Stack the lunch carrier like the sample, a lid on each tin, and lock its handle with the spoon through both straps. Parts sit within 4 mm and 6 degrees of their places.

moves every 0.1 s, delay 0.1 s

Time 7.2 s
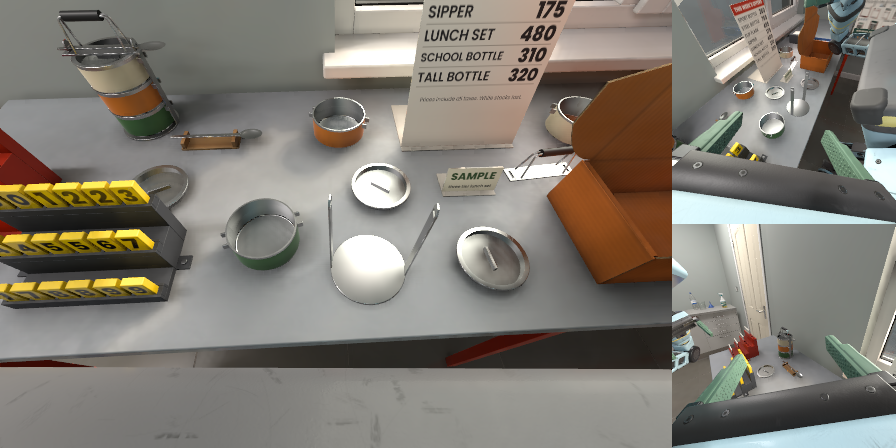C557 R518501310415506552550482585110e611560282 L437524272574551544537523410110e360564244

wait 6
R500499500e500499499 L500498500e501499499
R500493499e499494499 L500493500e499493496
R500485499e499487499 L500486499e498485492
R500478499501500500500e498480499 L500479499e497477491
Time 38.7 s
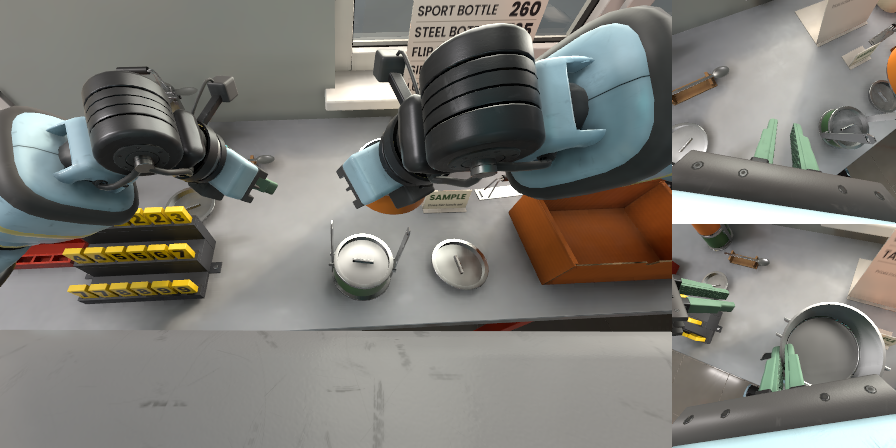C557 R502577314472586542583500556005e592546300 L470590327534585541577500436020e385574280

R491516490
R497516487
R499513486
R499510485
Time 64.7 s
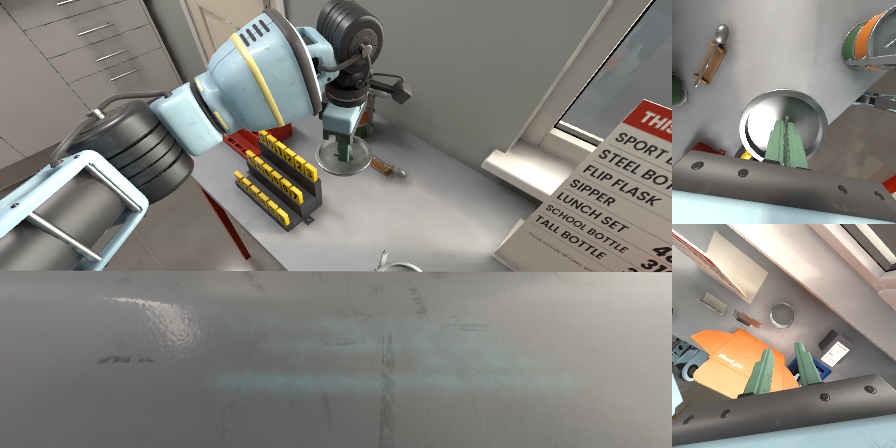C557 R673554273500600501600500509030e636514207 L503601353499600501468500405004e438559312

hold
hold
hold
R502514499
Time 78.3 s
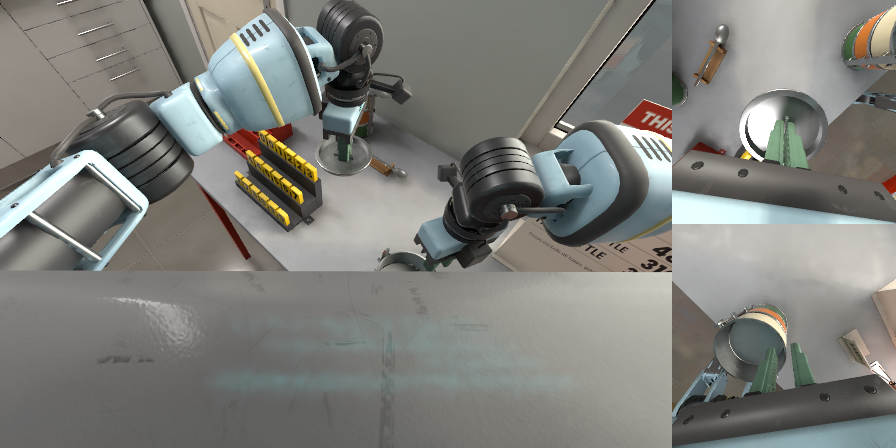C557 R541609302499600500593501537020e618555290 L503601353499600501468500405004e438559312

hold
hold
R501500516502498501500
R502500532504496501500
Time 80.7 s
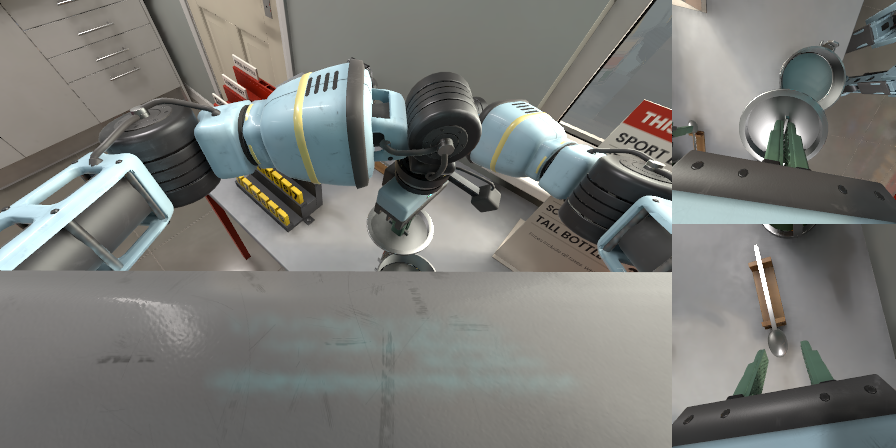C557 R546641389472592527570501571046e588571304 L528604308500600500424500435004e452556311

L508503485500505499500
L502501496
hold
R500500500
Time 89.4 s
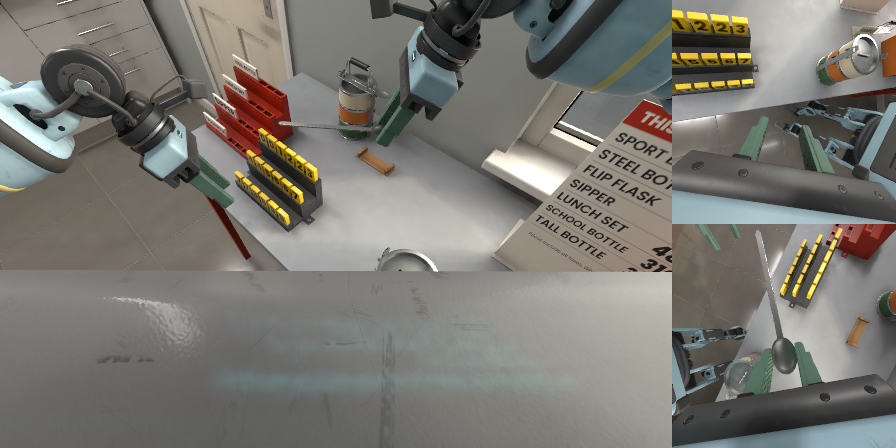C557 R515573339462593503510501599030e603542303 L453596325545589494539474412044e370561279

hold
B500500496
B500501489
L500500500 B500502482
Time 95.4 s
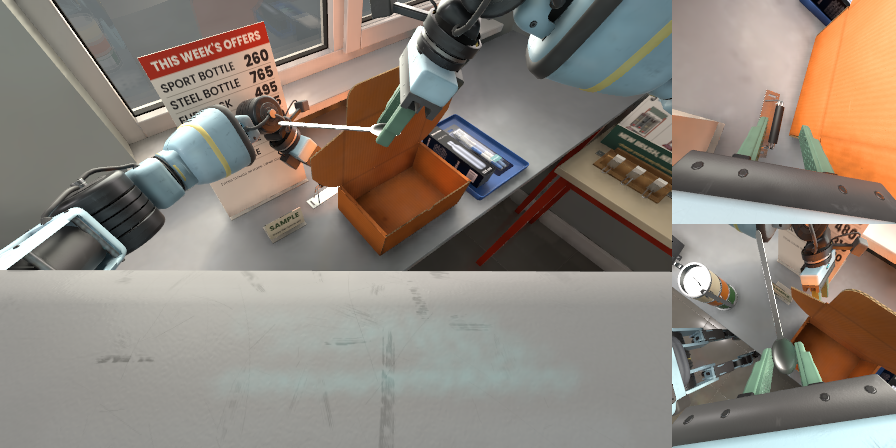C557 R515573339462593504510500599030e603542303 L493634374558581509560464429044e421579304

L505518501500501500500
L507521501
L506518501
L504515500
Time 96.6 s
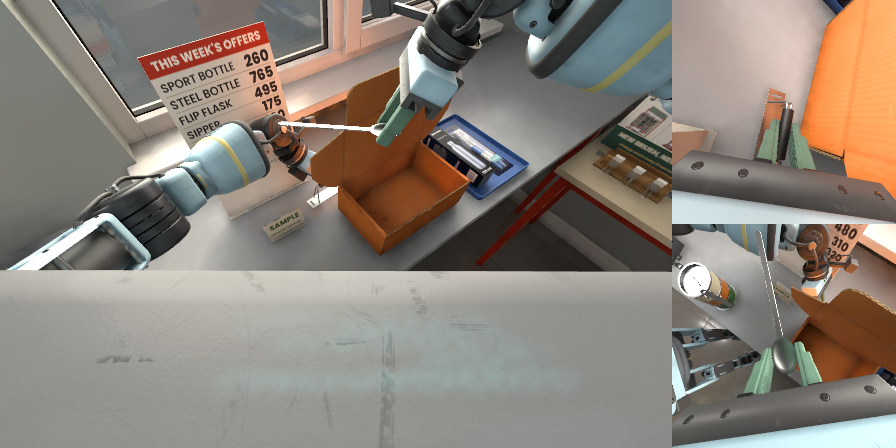C557 R515573339462593503510500599030e603542303 L496645375558581508560464428014e430582304

hold
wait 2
L499489500
L497476499
L489465497
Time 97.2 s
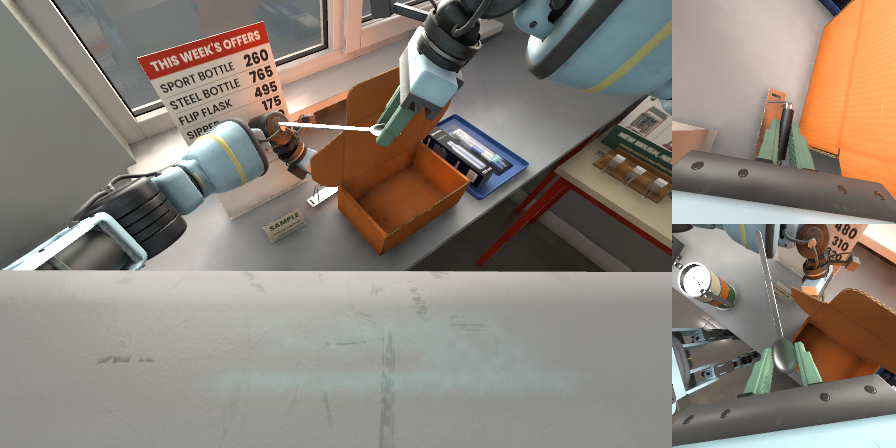C557 R515573339462592503510501599030e603542303 L496640375558581508560465428014e426581304

L479461493
L470462488
L466467482
L464472478
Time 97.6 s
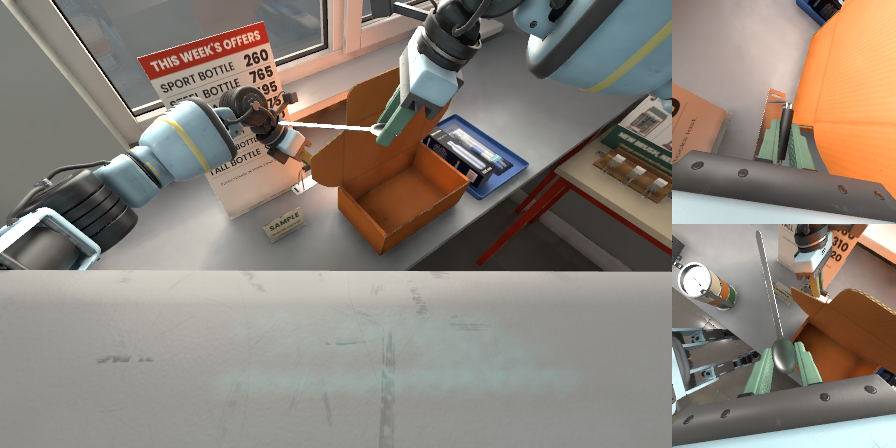C557 R515573339462592503510501599030e603542303 L484624370558581509560465428014e407577301

L464474474
L465475471
L467476469500501500500
L468476467500502501500
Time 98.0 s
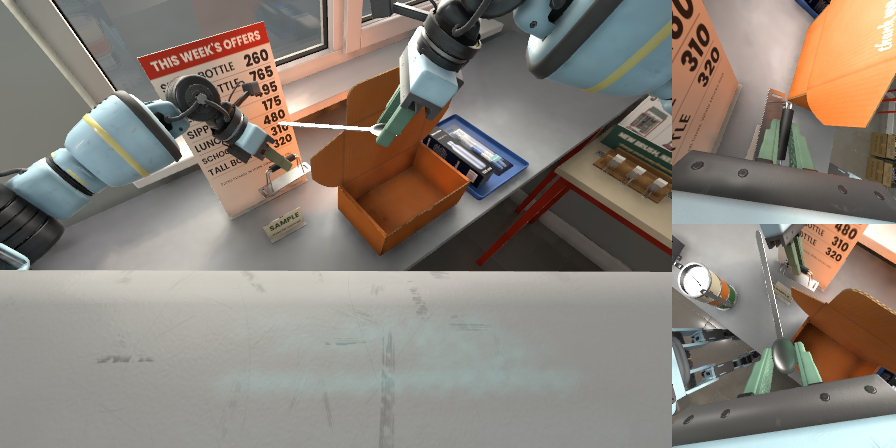C557 R515573339462592503510501599030e603542303 L468613358558581509560465428014e388573292

L470477465499504500500
L473478462499505500500
L476480459499506500500
L479482456500506500500
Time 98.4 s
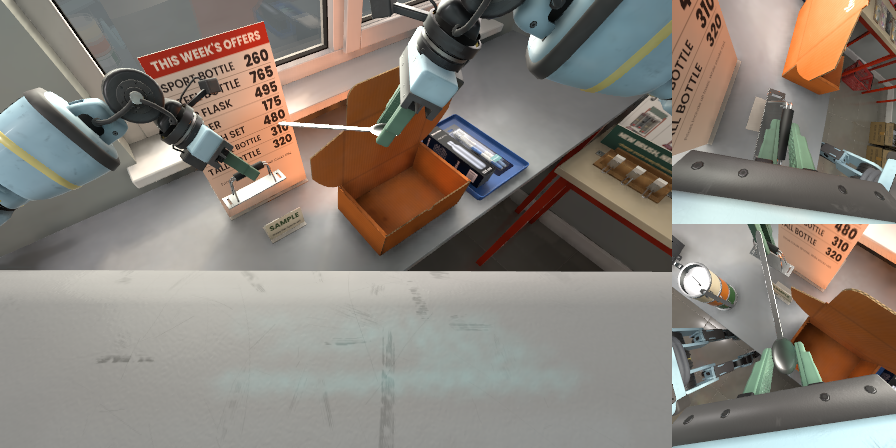C557 R515573339462592503510501599030e603542303 L456603341558582505556465425014e373568280

L482485454500506500500
L485488452499506500500
L488491450499507500500
L490492449499507499500
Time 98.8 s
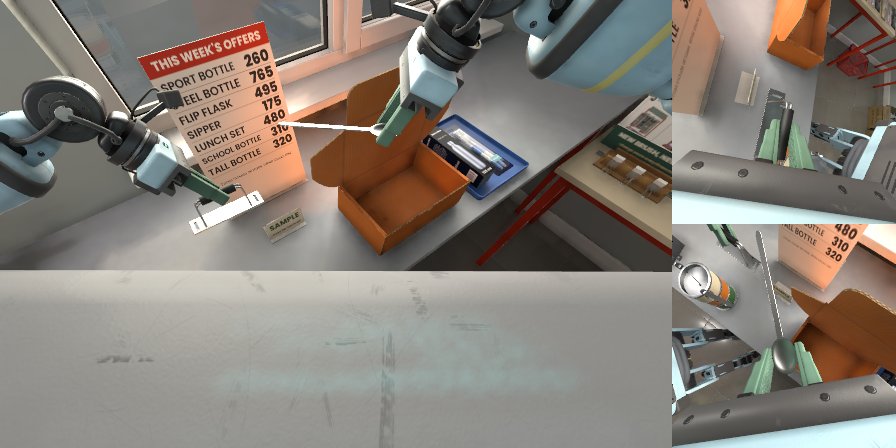C557 R515573339462592503510501599030e603542303 L449598320558582500549465420014e362562266

L492493450499506499500
L493495454500505500500
L495496461500505500500
L498497477
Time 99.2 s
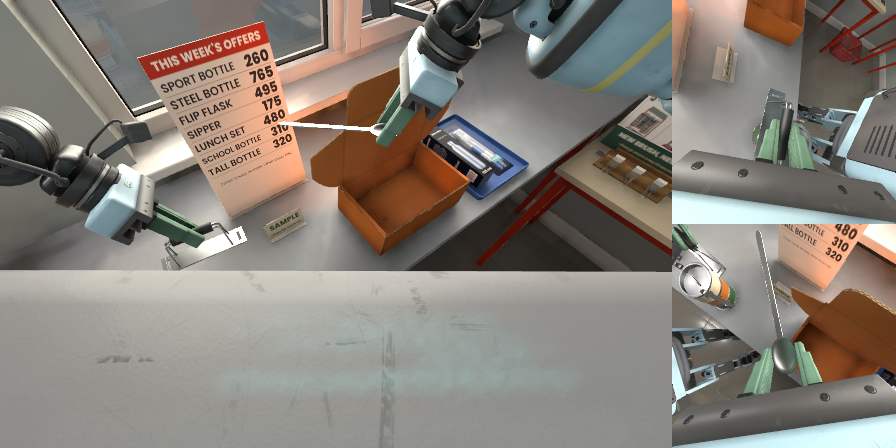C557 R515573339462592503510501599030e603542303 L446595300558582495542465416014e355554252

hold
hold
hold
L499500500
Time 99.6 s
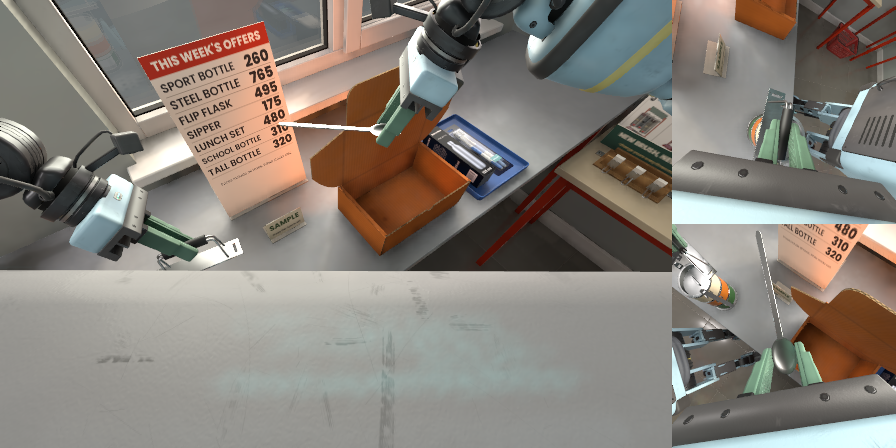C557 R515573339462593503510501599030e603542303 L446595298558581494541465416014e355553250

hold
L500500500 B495500500
B483500500
B468500499
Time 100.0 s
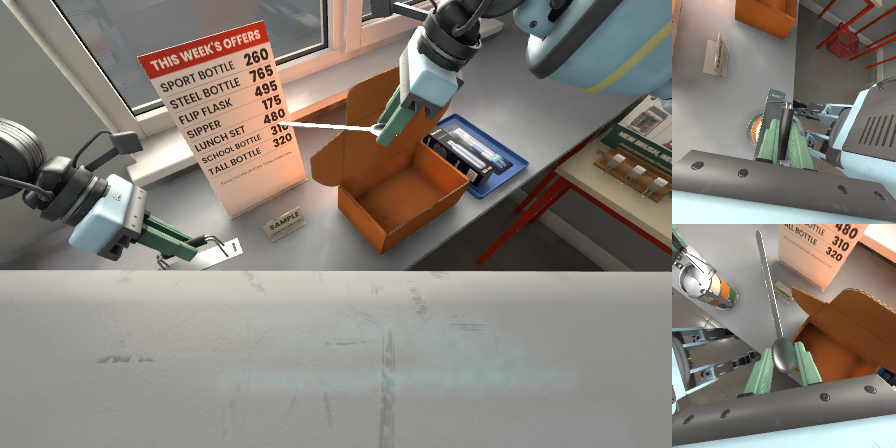C558 R515574339462593503510501599030e603541301 L445595297558581494541464416014e355553249

B457500499
B456500499
B466500500
B483500500
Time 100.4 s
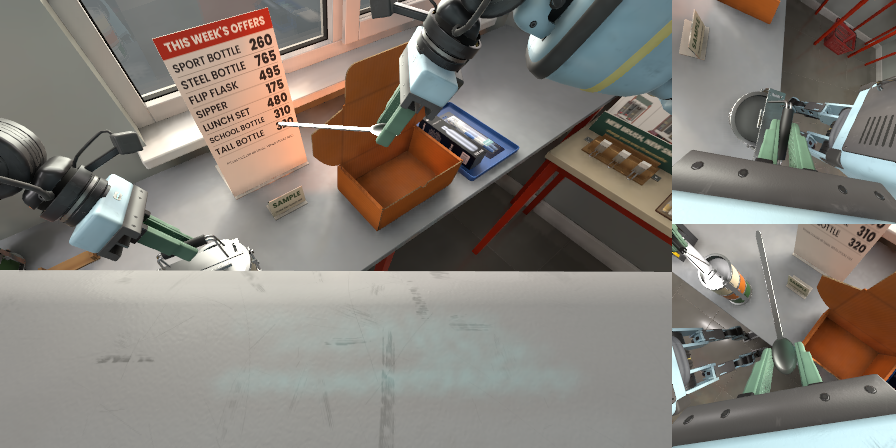C557 R515573340462592504510500599030e603542306 L445595299558581495542465416014e355553253

hold
hold
hold
hold
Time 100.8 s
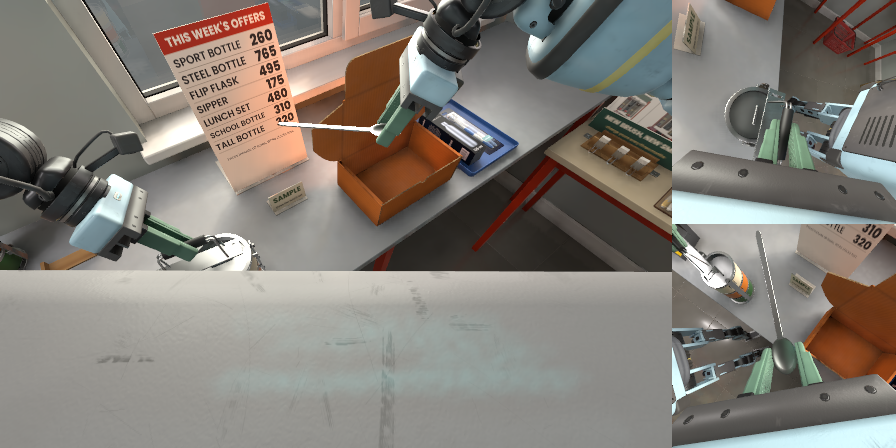C557 R515574339462593503510501599030e603542302 L445595298558581494541464416014e355553249

hold
hold
hold
hold
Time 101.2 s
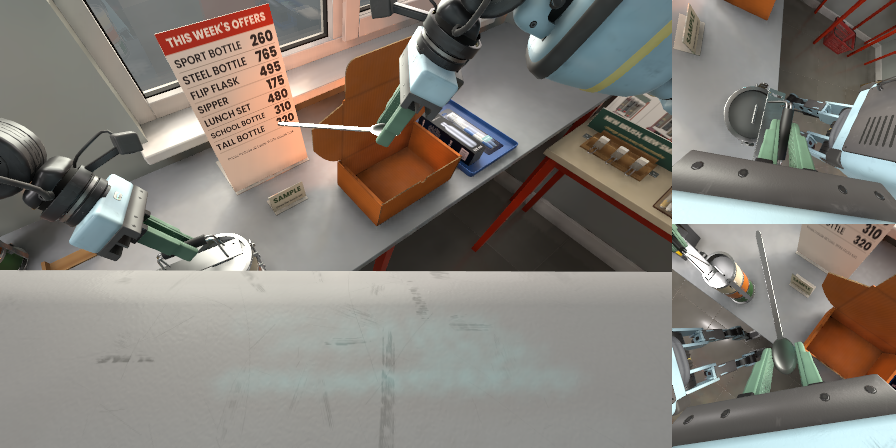C557 R515573339462593503510501599030e603542303 L445595298558581494541465416014e355553250

hold
L505500507
L509502516499501501500
L509506516
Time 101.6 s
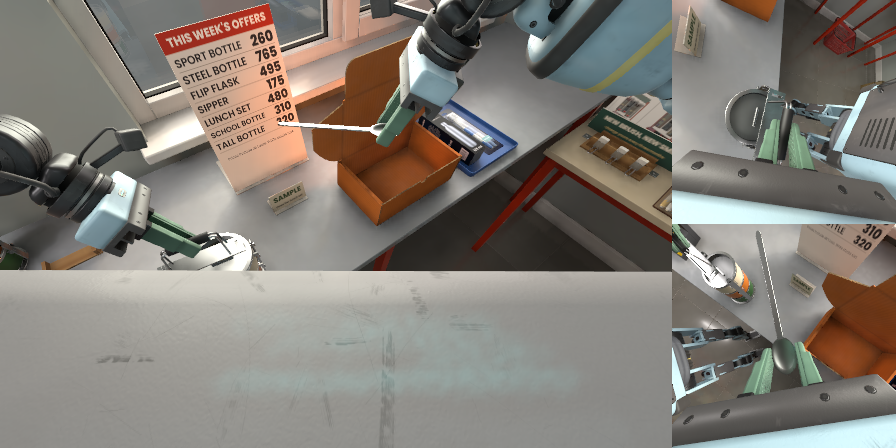C557 R515573339462593504510500599030e603542304 L447595301557582493541464416014e357556255

L506508512
L503509505
L501510501
L500511500
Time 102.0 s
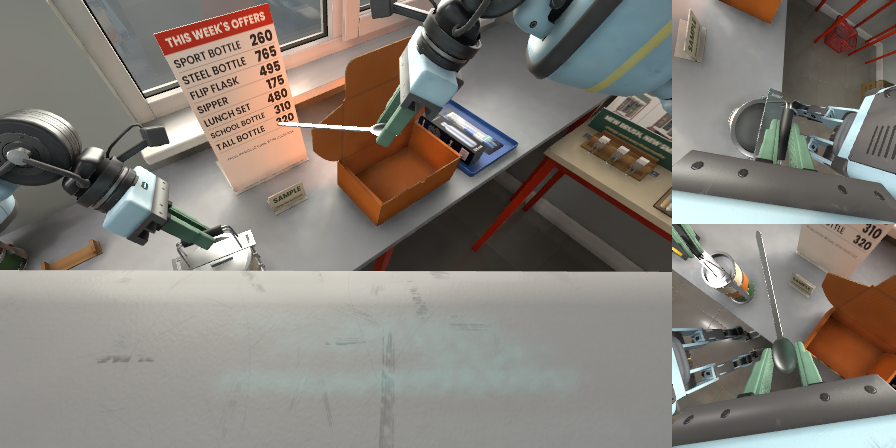C557 R515573339462593504510500599030e603542303 L449599304557582493541464416014e358560258

L500511500
L500510500
L500508500
L499508500
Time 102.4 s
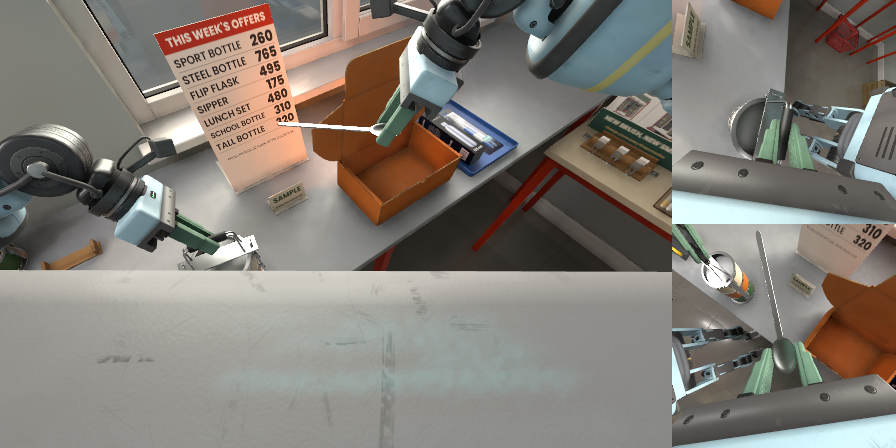C557 R515573339462593503510501599030e603542303 L449604304557582493541464416014e358561258

L500508500
L500505500
hold
hold
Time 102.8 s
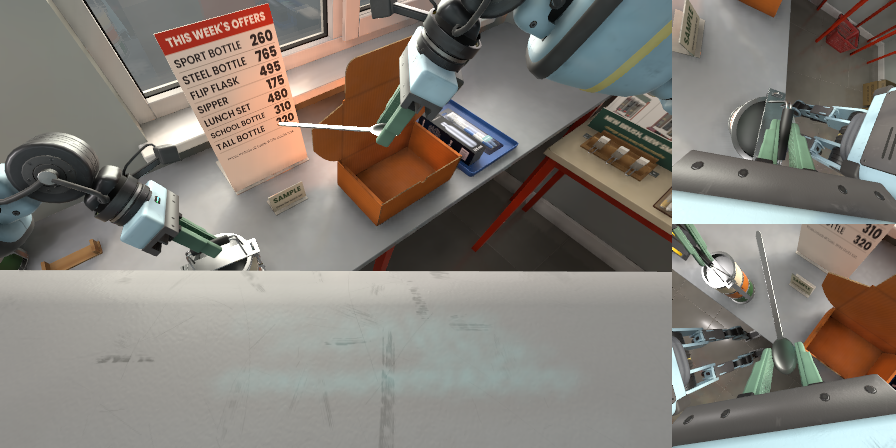C557 R515573339462593503510501599030e603542303 L449606304558582493541464416014e358562257

L500500500500500500526
hold
hold
hold
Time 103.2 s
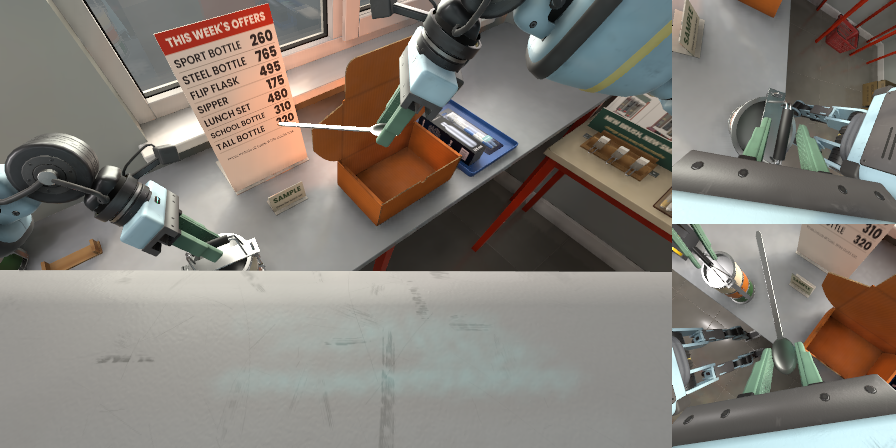C557 R515573339462593503510501599030e603542303 L449606304558581493541464416040e359562257

L499499500
L496490500
L493480501
L491474501
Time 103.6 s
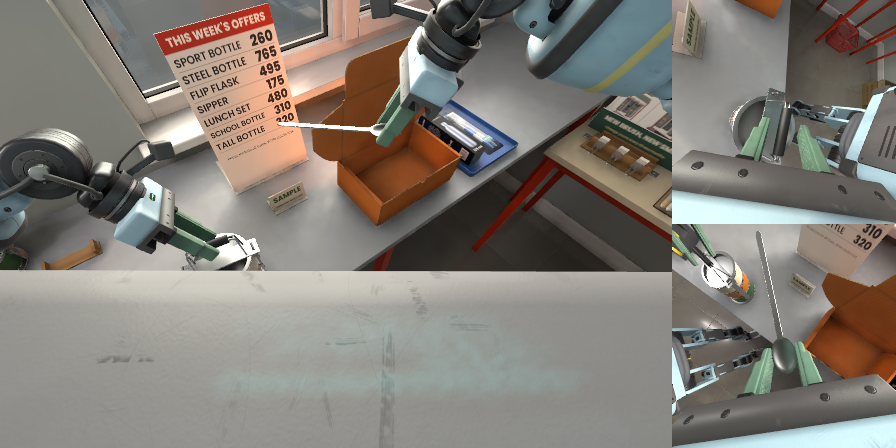C557 R515573339462593503510501599030e603542303 L447602305557582493541464416040e358560257

L491474500
L494484500
L498495500
hold
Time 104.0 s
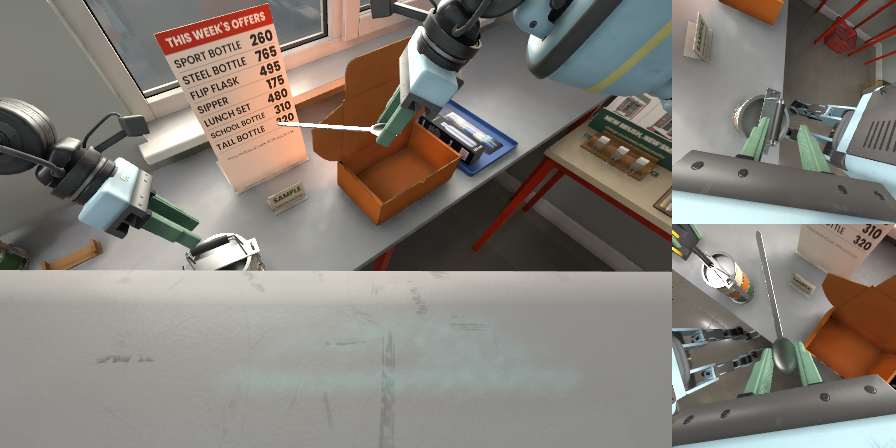C557 R515573339462593503510501599030e603542303 L445594305557582493541464416040e357556256

hold
R499494499500499500500 L498503512501502497500
R497493498500496500500 L496506526502504493500
R492513498500491500500 L496510535503506489500
R488537496500486500500 L498514540503508486500
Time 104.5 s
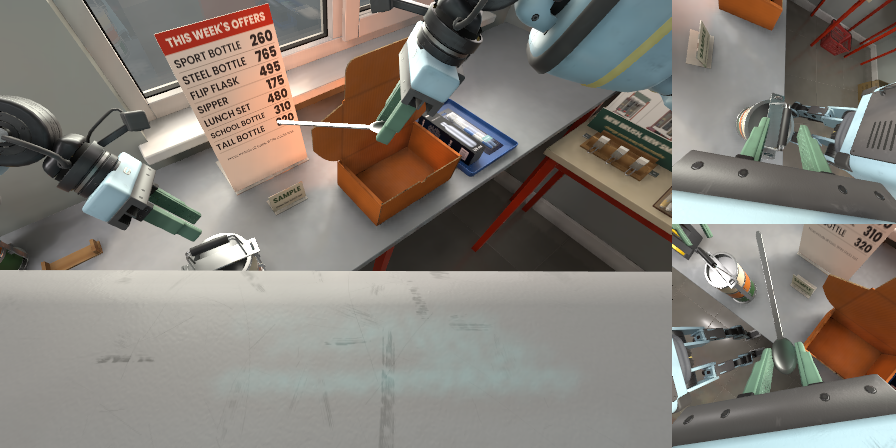C557 R514572339462593502506500600030e601542304 L444596312563577492535463414040e359561259

R488550495500483500500 L498520539503508485500
R489551495501483501500 L498525536503508486500
R488551493500483501500 L497531529503508486500
R488551493500483500500 L497535523503508486500
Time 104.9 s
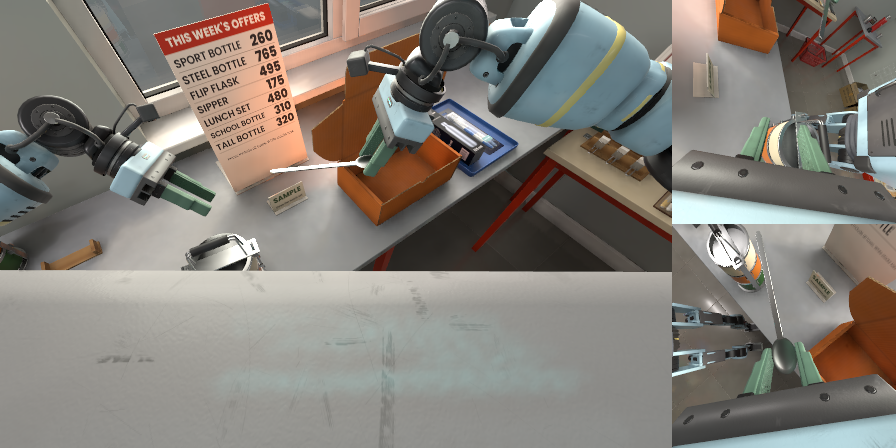C557 R509594336462592493481500598030e597554305 L443606328577562486515461409040e367573267

R487548494501484500500 L498539517502507486500
R486543494501485500500 L499540512501507486500
R486528493500490500500 L501537507501507487500
R487513493500495500500 L503529504501505490500
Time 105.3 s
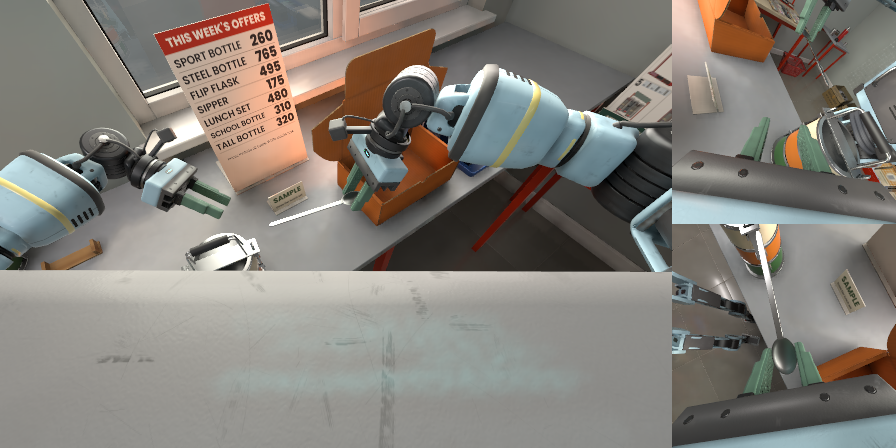C557 R503614333466593484458500591030e590564306 L442623335587545477496461408040e378585274

R492504495 L502516501501503495500
L501505500500501499500
hold
hold
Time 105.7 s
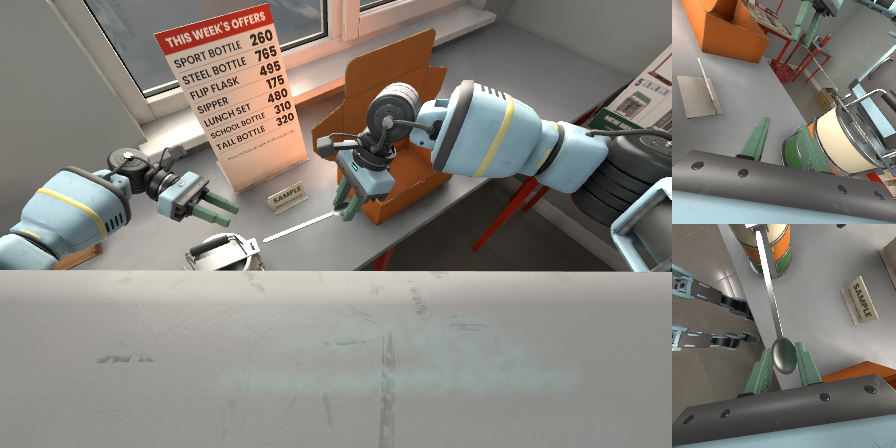C557 R500616332466593484456500590030e588564307 L443629335589538474489462408040e382587276

hold
R496497499501500500500
R493495498502500499500
R492496497
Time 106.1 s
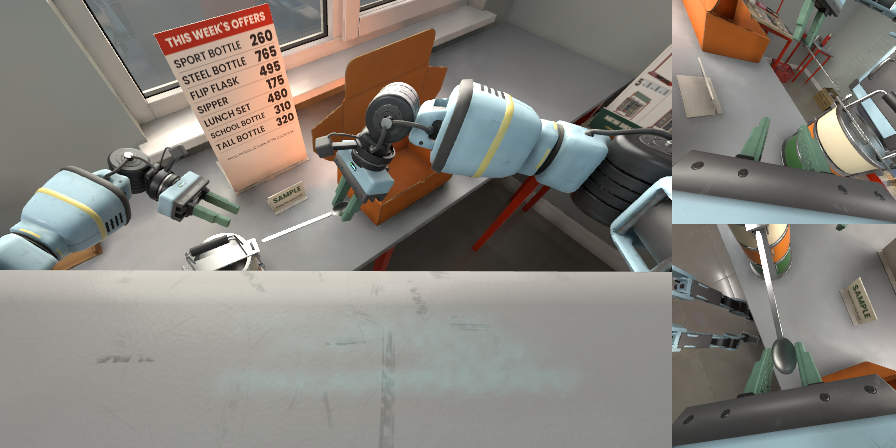C557 R499614332466593485456499590030e587564307 L443629335589539474490462408040e382587276

R492500497
R495505498
R498508499
hold
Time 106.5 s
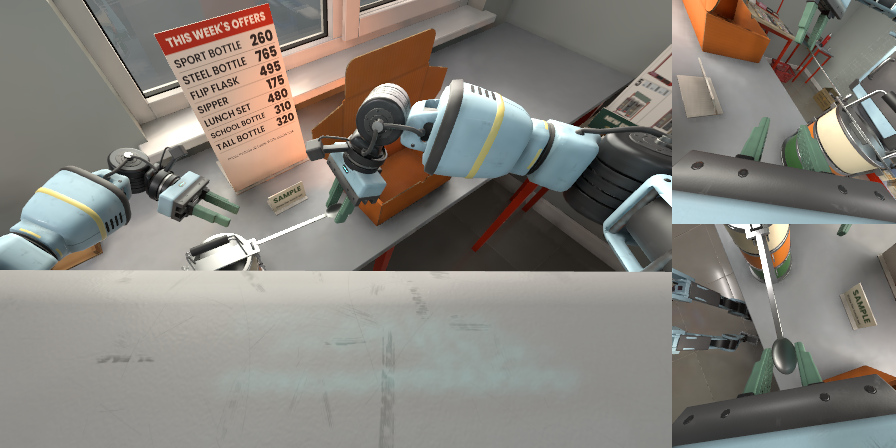C557 R496616331467593485456499590030e585564307 L443629335589539474490462408040e382587276

hold
R500500500
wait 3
R501498500
R501496500
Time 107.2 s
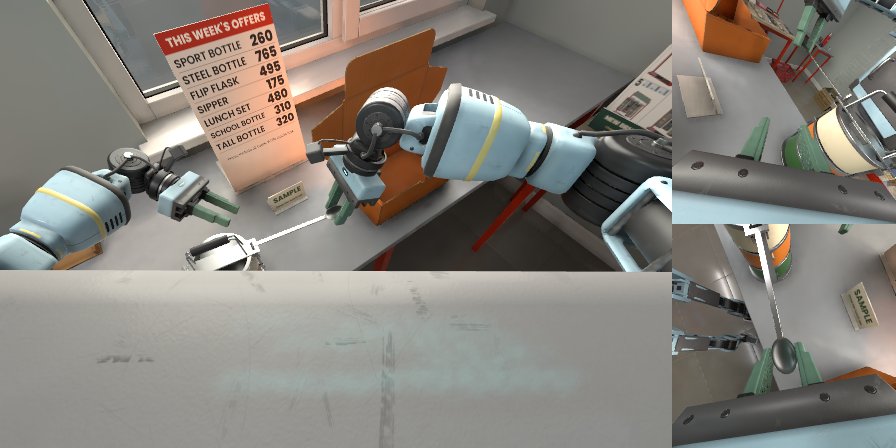C557 R496616330467593485456499590030e585565307 L443629335589539474490462408040e382587276

hold
R499499500
R496500499
R493500497
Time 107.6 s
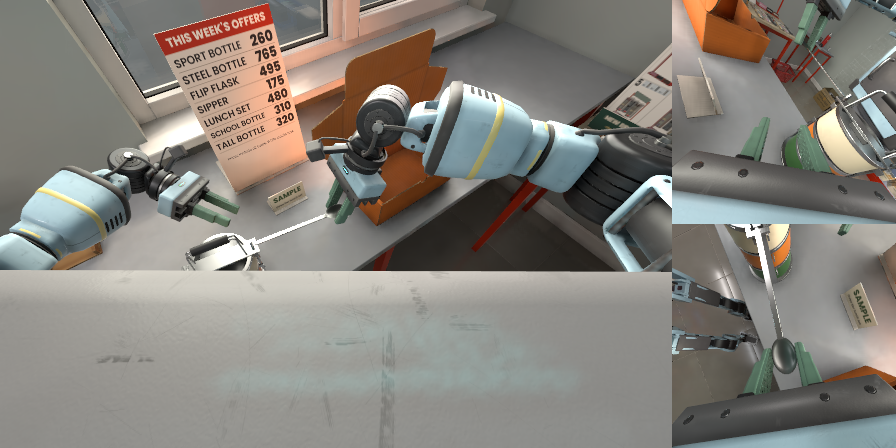C557 R496615330467593485456499590030e585564308 L443629335589539474490462408040e382587276

R492500496
R492500496
R495500497
hold
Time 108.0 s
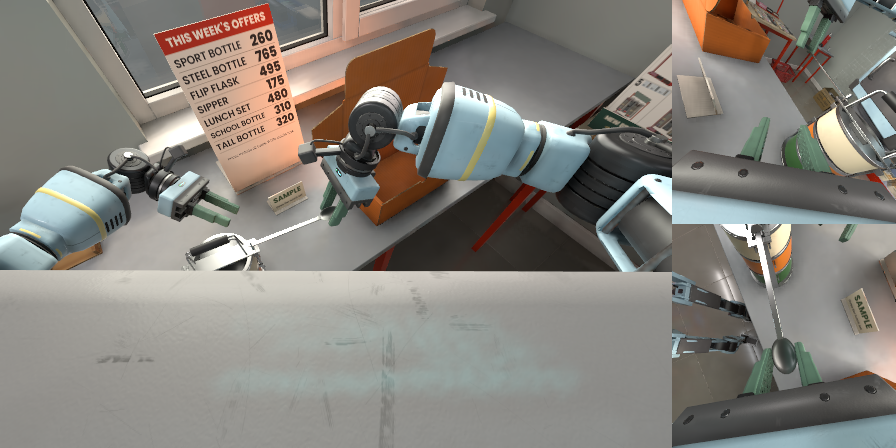C557 R493616329467593485456499590030e583564308 L443629335589539474490462408040e382587276

R500500500
hold
hold
R491500496
R482500492500499500500e486497504
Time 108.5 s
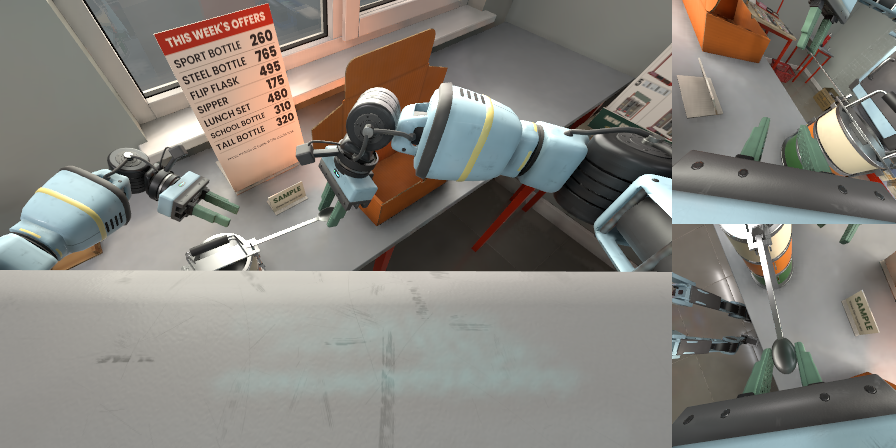C557 R492616329467593485456499590030e582565308 L443629335589539474490462408040e382587276

R476500489
R475499489
R475500488
R475500488 L500500500
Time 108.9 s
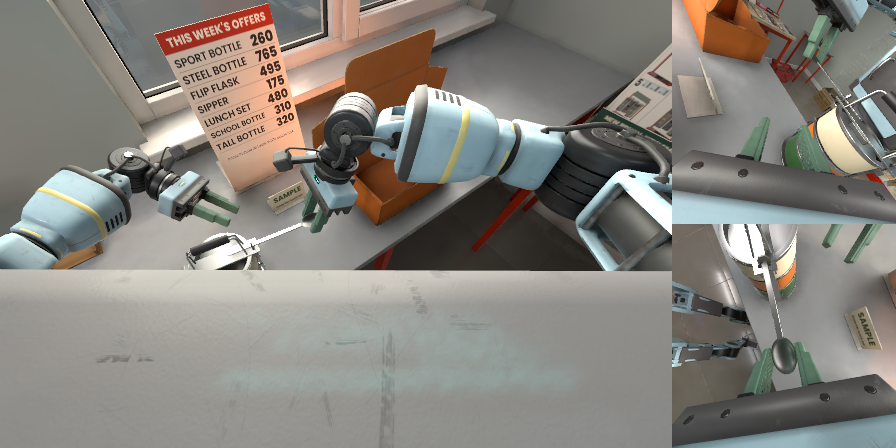C557 R482616324467593485455499589030e573564310 L443629336589539474490462408040e382587276

R476500488
R479500489
R488500494
R497500498
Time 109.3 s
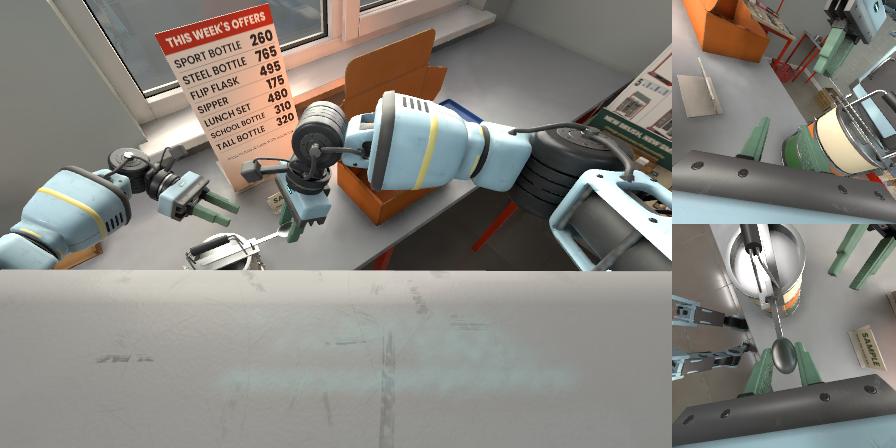C557 R473616319467593485455499589030e566565311 L443629336589539474490462408040e382587276

hold
hold
hold
hold
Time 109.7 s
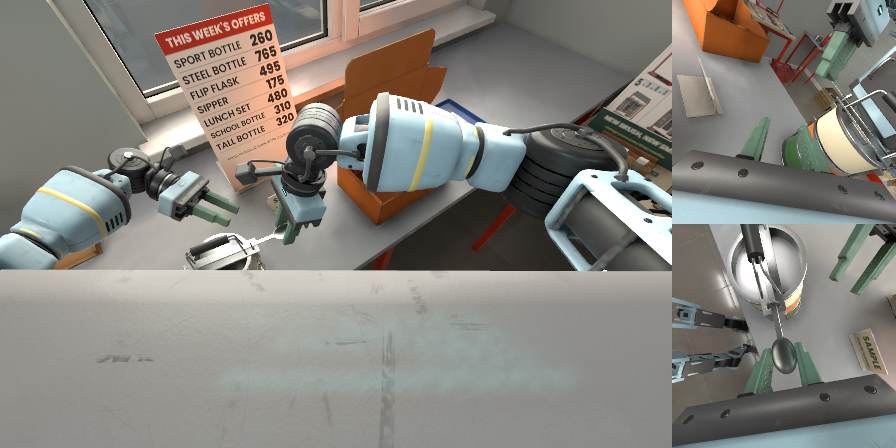C557 R472616319467593485455499589030e566565311 L443629336589539474490462408040e382587276

R497500499
R494500497
R492500496
R491500496
R490500496
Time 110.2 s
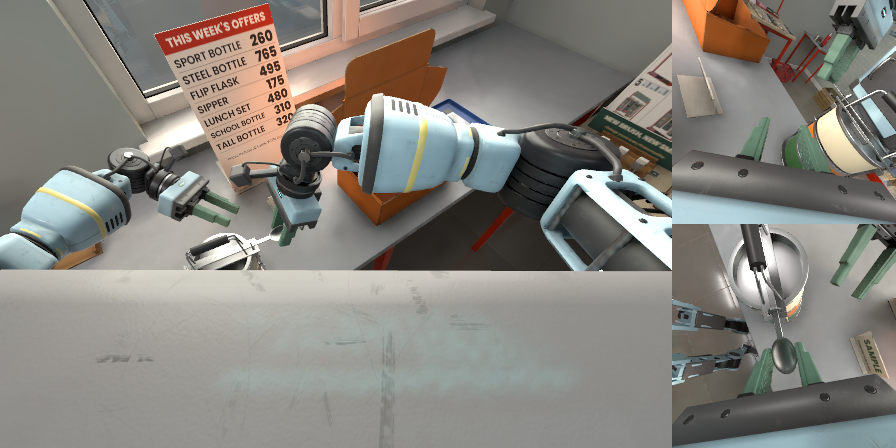C557 R470616318467593485455499589030e563565311 L443629336589539474490462408040e382587276

R490500495
R490500495
R490500495
R494500497
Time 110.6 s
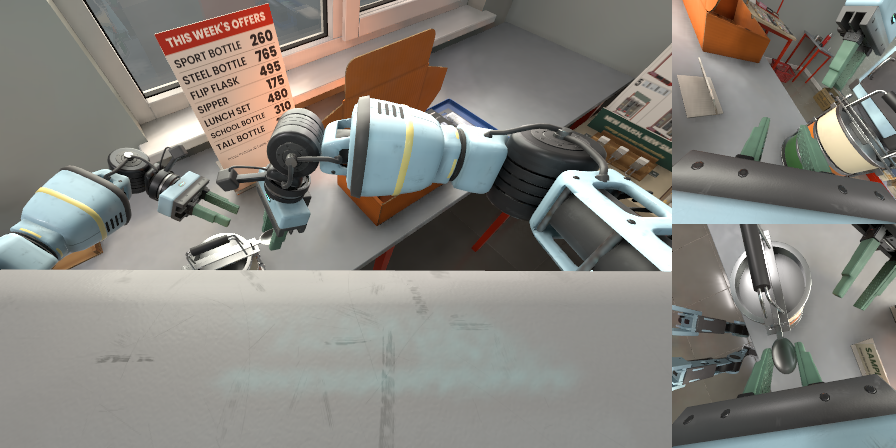C557 R465616315467593485455499589030e559565311 L443629336589539474490462408040e382587276

hold
hold
hold
hold
R500500500500500500518 L495491501
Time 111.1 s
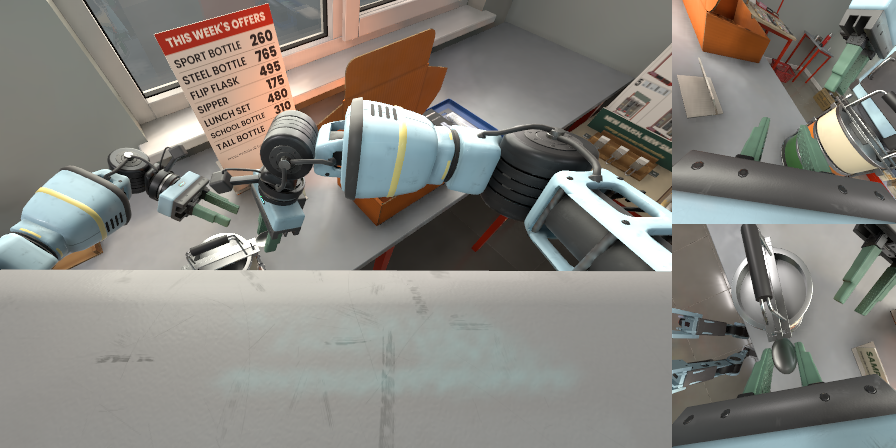C557 R464616315467593485455499589030e559565311 L443629336589539474490462408040e382587276

R500498501 L491482502
R504489502 L489477503
R509478504 L490477503
R514470507 L490478503e491488501
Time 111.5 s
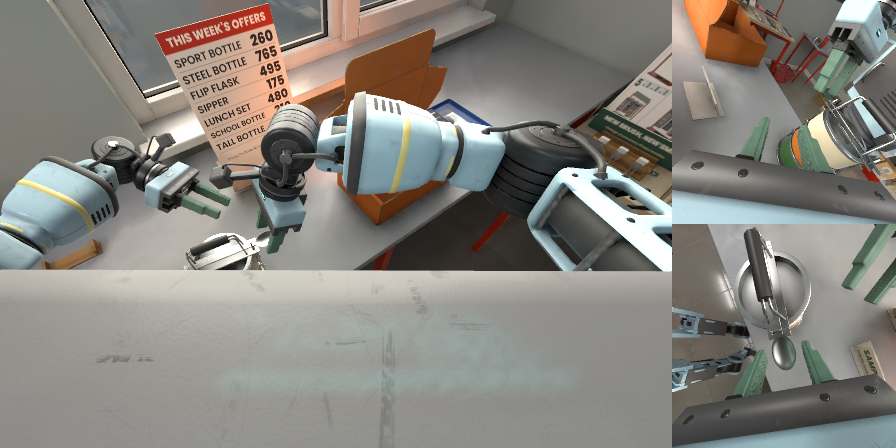C557 R466611316467593485455499589048e561562312 L439620337589539474490462408040e379583276

R516466508 L491482502
R515467507 L495490501
R512470506
R507483503
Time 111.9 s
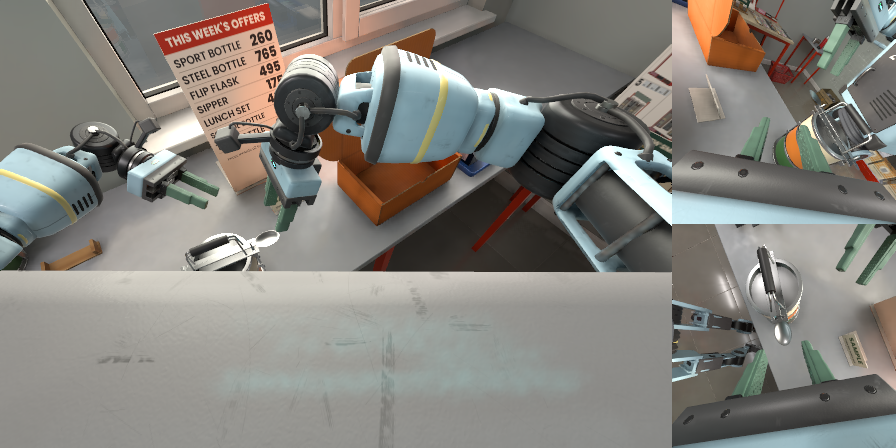C557 R472596319467593485455498589048e566555313 L436615337588539474490462408040e376580276

hold
R500500500
hold
hold
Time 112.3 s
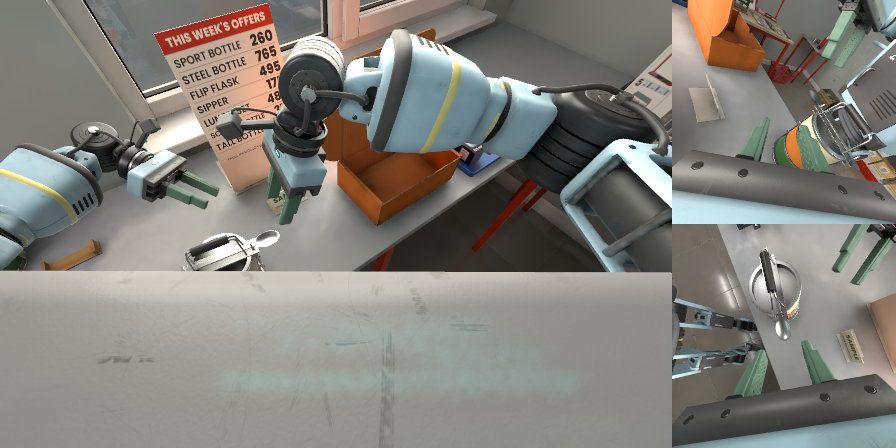C557 R473595319467593485455499589048e567554313 L436615337589539474490462408040e377580276

hold
hold
hold
hold
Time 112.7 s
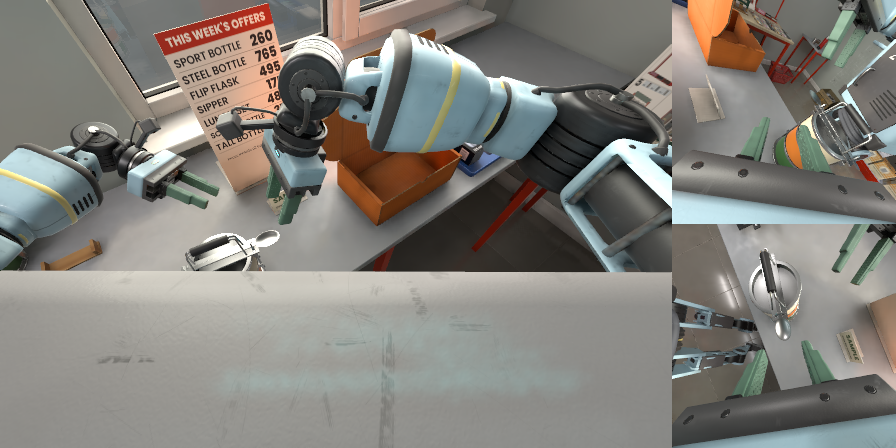C557 R473595319467593485455499589048e566554313 L436615337589539474490462408040e377580276

hold
hold
hold
hold
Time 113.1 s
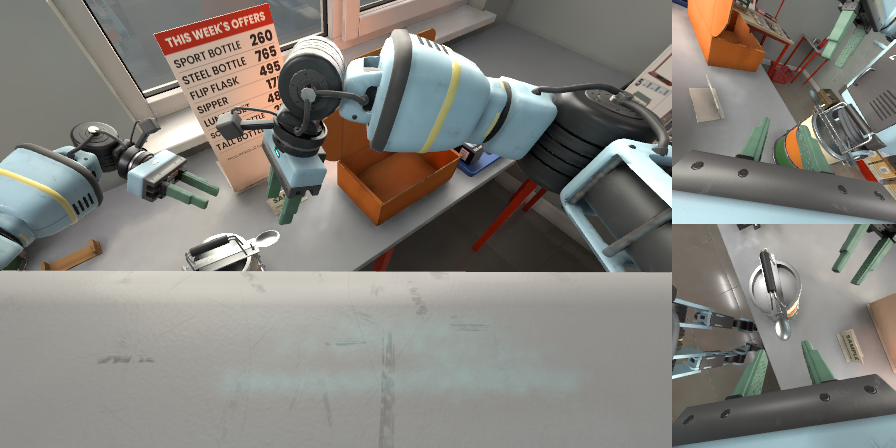C557 R473595319467593485455499589048e566554313 L436615337589539474490462408040e377580276

done
